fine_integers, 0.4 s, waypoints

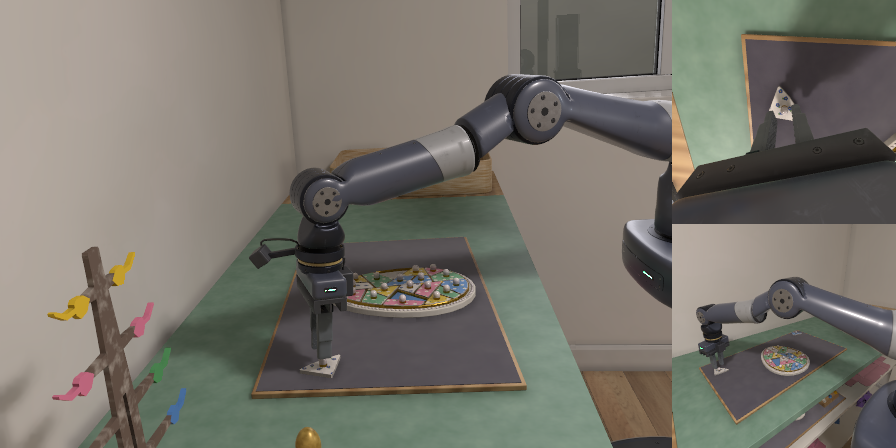R 705 275 49, 7 3 -100, 34 -94 0, 24. Base. Camera 582 1128 484, 10 -95 -28, -99 -8 -8
70450,27469,4949,-30780,-5446,-1117,2379,0,0,0

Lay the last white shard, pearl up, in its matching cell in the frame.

70494,27411,3249,-30758,-5580,-1109,2379,1,-3,0
